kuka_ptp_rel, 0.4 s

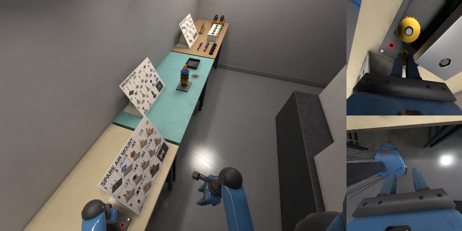R joints 1 -22 131 19 -106 113, 302 -152 1013, 5 30 -95, 95 -31 -5, 44. L joints 13 -24 111 1 -84 -16, 283 259 879, 4 -1 -100, 5 100 0, 14. Torso joints 841. Base. Camera 109 -9 1765, 67 -7 -74, -11 -99 0

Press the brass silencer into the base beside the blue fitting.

L: PTP_REL {A1 0.00, A2 0.17, A3 -0.75, A4 0.00, A5 0.58, A6 0.00}
L: GRIP(0.4)
